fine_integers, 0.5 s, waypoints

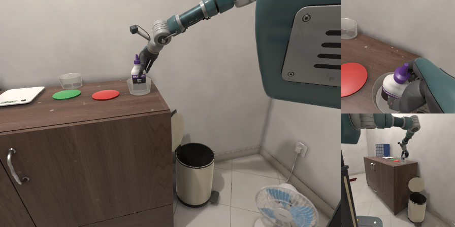R 655 -389 896, 27 29 -92, 72 -69 0, 47, tips 15 17 124, 21 78 125, 4 79 125, -12 80 122, -27 82 109. Camera 84 288 1119, 46 -77 -45, -86 -50 -2
65479,-38861,89560,-26949,-11431,-5568,4682,1506,1682,12410,2095,7827,12530,413,7900,12520,-1237,8034,12175,-2736,8152,10919

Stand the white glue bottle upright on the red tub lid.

65453,-39003,89557,-26959,-11430,-5558,5034,1517,1471,12387,2096,7929,12500,412,7941,12591,-1241,8012,12172,-2733,8158,10916
